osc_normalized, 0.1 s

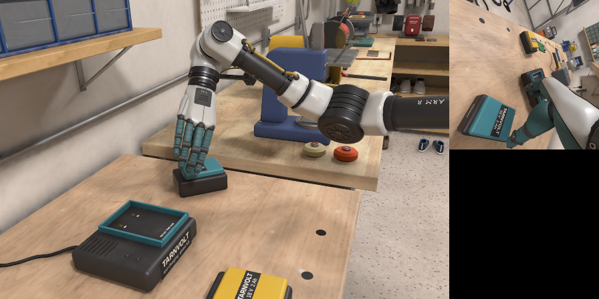R 483 -578 97, 31 -12 -94, 25 97 -4, 96, tips 15 -10 124, 21 104 125, 4 104 125, -13 105 122, -28 103 103. Camera 691 136 432, -33 -85 -40, -93 38 -3

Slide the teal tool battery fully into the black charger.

[-0.029, -0.029, -0.021, -0.008, -0.016, 0.050, -1.00, 0.000, 0.000, 0.000, 0.000, 0.000, 0.000, 0.000, 0.000, 0.000, 0.000, 0.000, 0.000, 0.000, 0.000, 0.000]
